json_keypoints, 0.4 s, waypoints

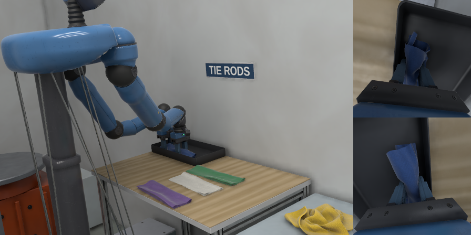R 565 102 887, 0 0 -100, -100 1 0, 34. L 565 226 887, 0 0 -100, 100 -1 0, 33. Base. Camera -689 -1557 1544, 59 78 -22, 78 -61 -9
{"right": {"points": [564.7, 101.6, 1007.2, 591.4, 101.5, 887.1, 537.6, 102.0, 887.2]}, "left": {"points": [564.6, 226.1, 1007.0, 591.7, 226.0, 887.0, 538.3, 226.3, 886.9]}, "base": [0.0, 0.0, 0.000]}

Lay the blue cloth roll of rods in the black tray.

{"right": {"points": [567.2, 102.3, 1006.9, 595.4, 102.2, 886.8, 538.6, 102.7, 886.9]}, "left": {"points": [566.8, 226.1, 1006.3, 595.8, 225.7, 886.4, 538.5, 226.1, 886.3]}, "base": [0.0, 0.1, 0.000]}
